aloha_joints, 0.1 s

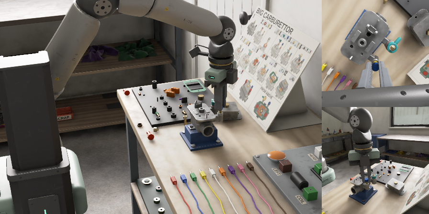R joints 119 29 36 95 -18 62 -122, 13 -525 972, 0 0 -100, 68 -73 0, 13. Torso joints 462. Camera -1285 -23 1649, 87 -22 -44, -26 -96 -3
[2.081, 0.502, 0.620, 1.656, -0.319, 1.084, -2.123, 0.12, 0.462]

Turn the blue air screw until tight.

[1.996, 0.476, 0.499, 1.658, -0.251, 1.069, -1.697, 0.08, 0.462]
